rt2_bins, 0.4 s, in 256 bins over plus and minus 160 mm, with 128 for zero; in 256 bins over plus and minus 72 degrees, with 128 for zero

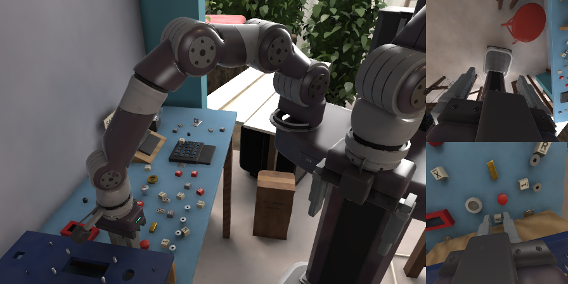R 515 -322 33, -1 1 -100, -39 92 1, 28. L 332 56 250, 0 0 -100, 0 -100 0, 94. Base. Camera 690 123 585, -61 -59 -53, -69 72 -1

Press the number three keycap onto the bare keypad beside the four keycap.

0 128 128 122 128 128 128 178 128 128 128 128 128 128 0 128 128 128
